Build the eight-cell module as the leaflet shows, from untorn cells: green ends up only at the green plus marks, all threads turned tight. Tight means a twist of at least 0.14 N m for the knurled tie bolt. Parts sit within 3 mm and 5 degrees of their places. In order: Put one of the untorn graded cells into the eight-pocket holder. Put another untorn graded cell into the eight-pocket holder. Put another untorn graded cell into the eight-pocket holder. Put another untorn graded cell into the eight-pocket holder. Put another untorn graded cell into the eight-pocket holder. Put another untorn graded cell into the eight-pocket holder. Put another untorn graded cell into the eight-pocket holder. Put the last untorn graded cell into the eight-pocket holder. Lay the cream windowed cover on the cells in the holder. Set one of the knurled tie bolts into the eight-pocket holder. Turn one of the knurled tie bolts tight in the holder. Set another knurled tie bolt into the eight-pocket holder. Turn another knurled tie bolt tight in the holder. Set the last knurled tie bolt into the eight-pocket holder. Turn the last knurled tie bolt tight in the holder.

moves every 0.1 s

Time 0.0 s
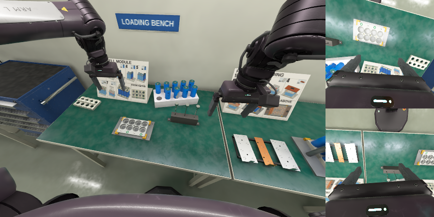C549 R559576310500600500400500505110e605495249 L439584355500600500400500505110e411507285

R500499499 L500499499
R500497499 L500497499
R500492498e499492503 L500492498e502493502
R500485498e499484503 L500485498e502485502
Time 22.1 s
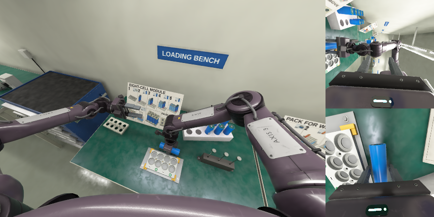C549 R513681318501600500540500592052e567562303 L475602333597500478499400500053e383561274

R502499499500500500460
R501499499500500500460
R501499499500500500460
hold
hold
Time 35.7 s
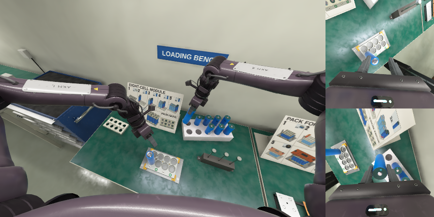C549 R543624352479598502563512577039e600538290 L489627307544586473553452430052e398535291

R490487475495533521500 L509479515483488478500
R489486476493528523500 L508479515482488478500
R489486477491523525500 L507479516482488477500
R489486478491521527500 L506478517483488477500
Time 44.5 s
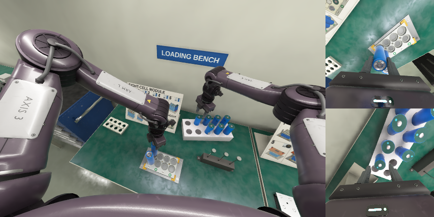C549 R564641361500600500544500410052e593550296 L491644310490599495545500410040e442525306

hold
hold
L499497499
hold
hold
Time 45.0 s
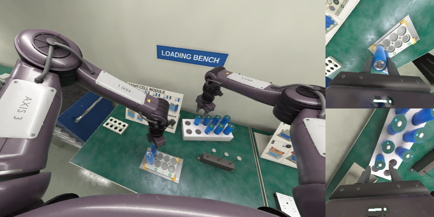C549 R564641361500600500544500410052e593550296 L491644310490599495545500410040e442525306

hold
R500511498e492501504 L497504498
R500523499e489507505 L496509497
R500528499e489513505 L496511498500501499500
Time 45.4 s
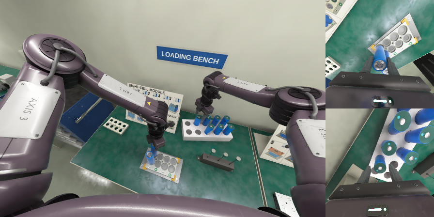C549 R565649361500600500545500410052e591552297 L490648309491599495544500410040e442527307

R500525498 L496509498
R500513499 L497504498500500500500
R500503497500500499500 L499502498
L501501499
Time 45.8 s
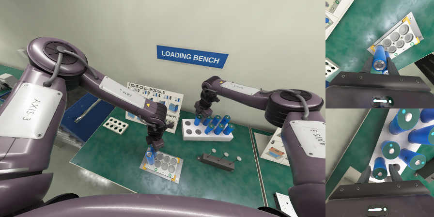C549 R565654361500600500544500410052e590555297 L490650309491599495544500410040e442529307

R499498498 L502500500
L502500500
L502500500
L499501499501500498500
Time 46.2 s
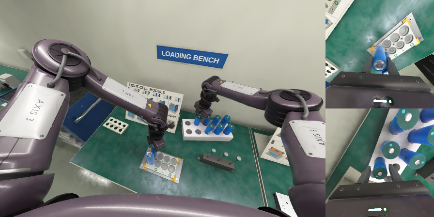C549 R565654361500600500544500410052e590555297 L491651309491599495544500410040e443530307

L496502498502500496500
L494502497503500495500
L494501496503500495500e480507500
L494501496502500496500e479510500
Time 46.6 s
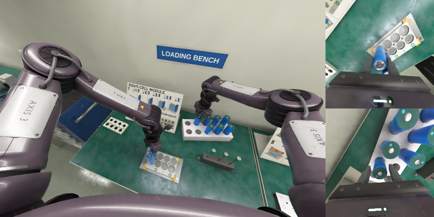C549 R565654361500600500544500410052e590555297 L489653308498600499544500410040e436532307

L495501497501500497500e484510500
Le493505500
hold
hold
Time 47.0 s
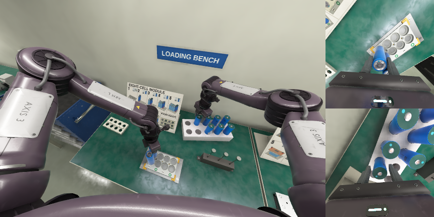C549 R565654361500600500544500410052e590555297 L488653308500600500544500410040e432534307

hold
R499499499500500500460 L499501498500500500513
R499499498500500500460
R499499498500500500460
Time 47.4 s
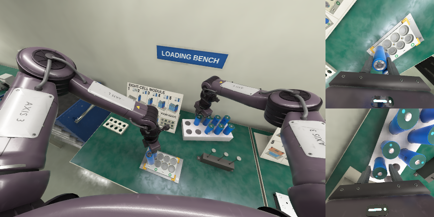C549 R565654361500600500544500410052e590555297 L488653308500600500544500410042e432534307

hold
L499500499
R500499498500500500460
R500496498 L499496499
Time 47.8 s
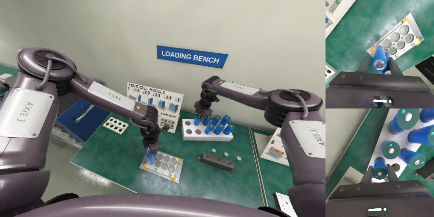C549 R565654361500600500544500410039e590555297 L488653308500600500544500410053e432534307

R499482498 L500481499
R499464499 L498466500500498500500
R499451498e502472499 L487461503500491500500
R496448496e501466498 L473465507500482500500
